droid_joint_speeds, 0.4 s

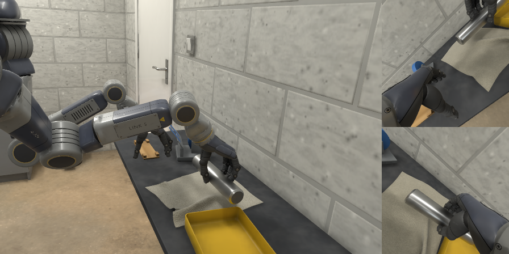R joints -49 47 59 82 -29 -72 -19, 592 -92 92, -1 0 -100, 100 10 -1, 35, tips 15 20 124, 21 70 125, 4 71 125, -12 72 121, -28 70 109. L joints -38 11 32 111 -6 -83 -1, 470 142 74, 0 0 -100, -100 7 0, 91, tips 15 7 125, 21 -100 126, 4 -99 126, -13 -100 122, -27 -98 106. Torso joints 593. Base. Camera 257 -754 483, 34 88 -32, 94 -34 5

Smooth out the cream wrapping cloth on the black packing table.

[0.15, 0.08, -0.03, -0.13, -0.03, 0.04, 0.00, 0.79, 0.000, 0.000, 0.000, 0.000, 0.000, 0.000, 0.000, 0.000, 0.000, 0.000, 0.000, 0.000, 0.000, 0.000, 0.000, -0.04, 0.05, -0.04, -0.08, -0.10, 0.03, 0.11, 0.02, 0.000, 0.000, 0.000, 0.000, -0.003, 0.000, 0.000, -0.004, 0.000, 0.000, -0.003, 0.000, -0.002, 0.000, -0.003, -0.001, 0.000, 0.000, 0.000]
